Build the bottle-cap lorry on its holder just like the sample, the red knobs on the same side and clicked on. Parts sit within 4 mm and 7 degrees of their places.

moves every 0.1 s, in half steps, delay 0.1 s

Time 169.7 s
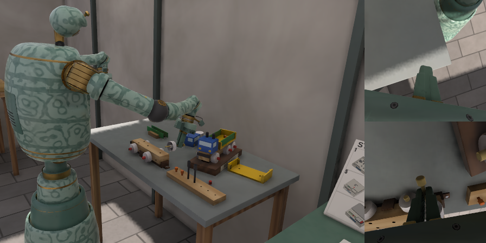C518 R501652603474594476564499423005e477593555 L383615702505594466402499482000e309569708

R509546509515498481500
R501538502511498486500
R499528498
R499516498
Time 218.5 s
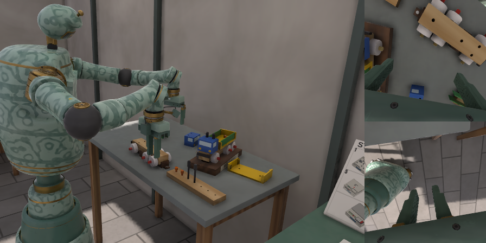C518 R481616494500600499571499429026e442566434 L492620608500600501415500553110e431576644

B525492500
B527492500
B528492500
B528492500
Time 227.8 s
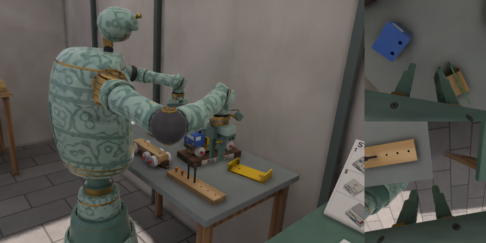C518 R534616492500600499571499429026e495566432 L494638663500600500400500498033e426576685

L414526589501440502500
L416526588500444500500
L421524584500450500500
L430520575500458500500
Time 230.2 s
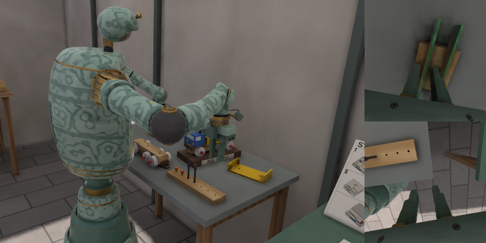C518 R534616492500600499571499429026e495566432 L469660687500600500424500435020e407571687

hold
hold
hold
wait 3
L500486500
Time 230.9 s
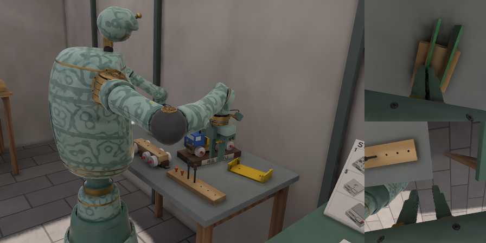C518 R534616492500600499571499429026e495566432 L469660687500600500424500435003e407571687

L498470501
L498458501
L498452501
L500438500
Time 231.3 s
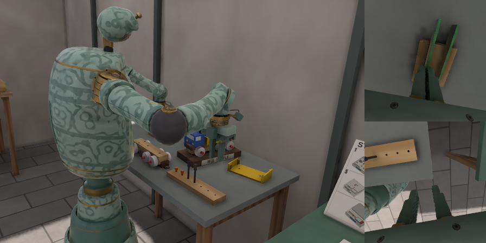C518 R534616492500600499571499429026e495566432 L469655687500600500424500435003e405568687

L500422500
L500406500
L500396500
L500400500
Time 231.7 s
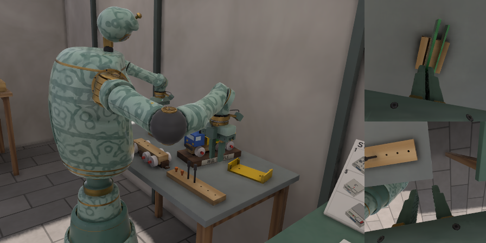C518 R534616492500600499571499429026e495566432 L469639687500600500424500435003e401562687

L498414501
L499438498
L500460500
L500480500
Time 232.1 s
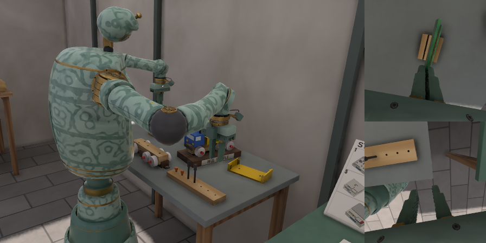C518 R534616492500600499571499429026e495566432 L469621687500600500424500435003e398557686

hold
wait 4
L500502500
hold
L500502500
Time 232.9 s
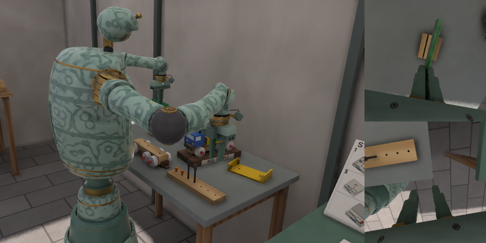C518 R534616492500600499571499429026e495566432 L469618687500600500424500435003e398557686

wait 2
B501497500
B503488500
B506476499
B509464499
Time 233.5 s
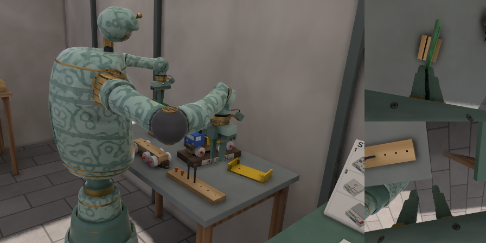C518 R535616490500600499571499429026e496566431 L471619685500600499424500435003e399557684

B511453499
B513444499
B515439498
B516436498
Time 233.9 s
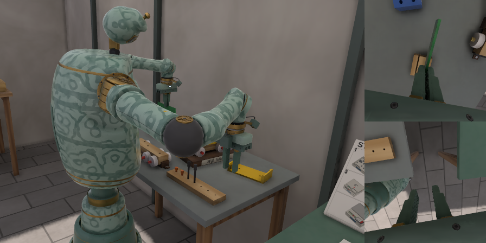C518 R545616471500600499570499429026e504566414 L481618666500600500424500435003e408557668

B515437498
B514440499
B513446499
B511455499
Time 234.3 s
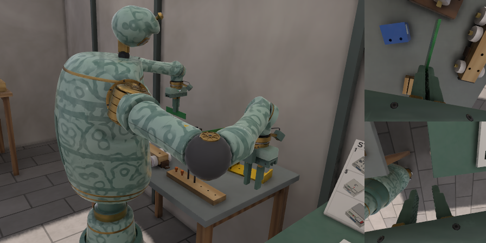C518 R557616446500600499570499429026e516566390 L495618642500600500423500436003e422557645

B508467499
L497504504 B505479499
hold
hold
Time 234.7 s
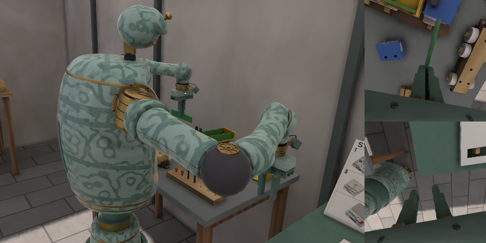C518 R563616435500600499570499428026e523566376 L501618630500600500423500436003e429557631

hold
hold
hold
L512488488
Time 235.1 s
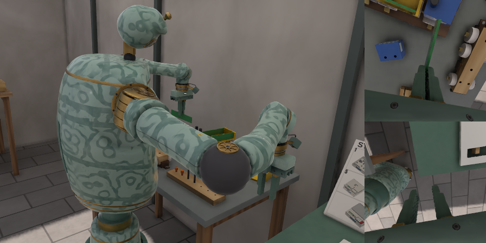C518 R563616435500600499570499428026e523566376 L501619631500600500423500436003e430557631

L526476476500498500500
L549472456501494502500
L569476437501494502500
L584488425501494502500
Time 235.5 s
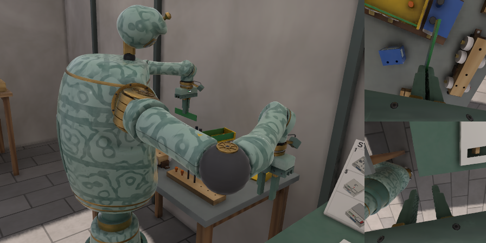C518 R563616435500600499570499428026e523566376 L508614624499600500425500434003e435561632

L590500420500492500500
L593512417500492500500
L592518415502492499500
L590526416502494499500
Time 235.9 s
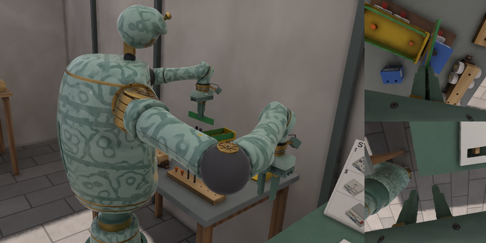C518 R563616435500600499570499428026e523566376 L527614608498600501428499430003e458572630

L589530418502494499500
L590536420500492500500
L588540421500492500500
L586548420502494499500
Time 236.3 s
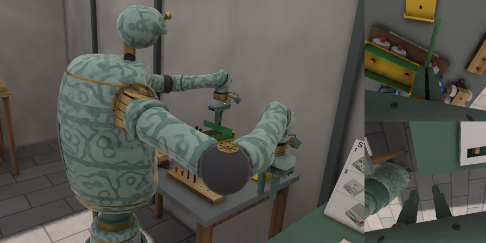C518 R563616435500600499570499428026e523566376 L546621592497600501432499427003e481578621

L585552423501494497500
L584558425501494497500
L579564430499492498500
L569570437501494497500
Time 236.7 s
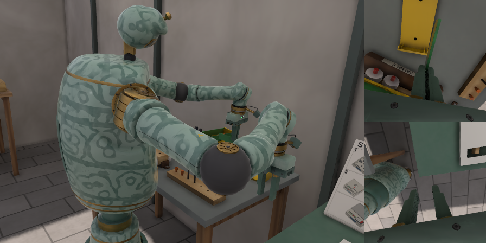C518 R563616435500600499570499428026e523566376 L564631576496600502435499424003e499583605

L557572448501494497500
L539560465
L524544481501498497500
L510524493
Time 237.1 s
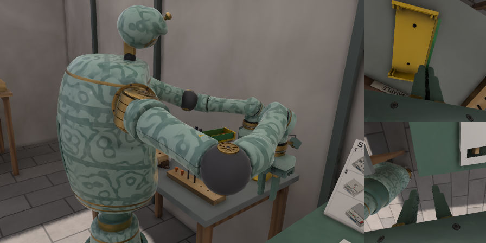C518 R563616435500600499570499428026e523566376 L575644566496600503438499421003e509589589

hold
hold
hold
L499516503
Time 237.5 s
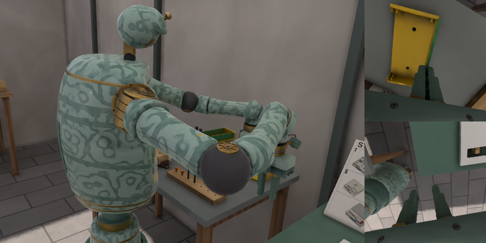C518 R563616435500600499570499428026e523566376 L576646566497600503438500421003e509590586

L499530503
L499534503
L499528503500498500500
L498516501
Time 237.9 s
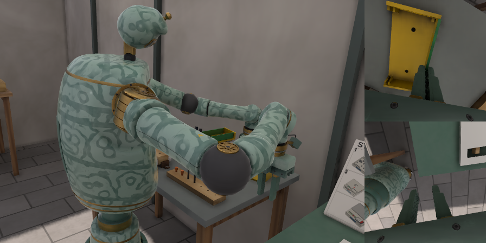C518 R563616435500600499570499428026e523566376 L576651566496600503438500421003e509591585

L498506501500500500500
hold
hold
L500502500
L500506500
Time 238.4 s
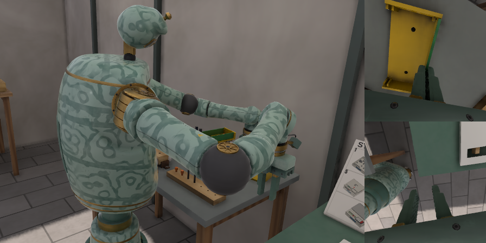C518 R563616435500600499570499428026e523566376 L576652566496600503439500421003e509592585

L499508498
L499508498
L500508500
L502506499
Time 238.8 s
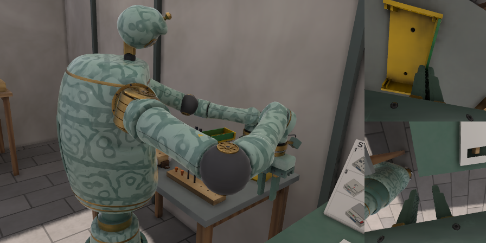C518 R563616435500600499570499428026e523566376 L576654566496600503439500421003e509592584

L503502496
L503500496
hold
hold
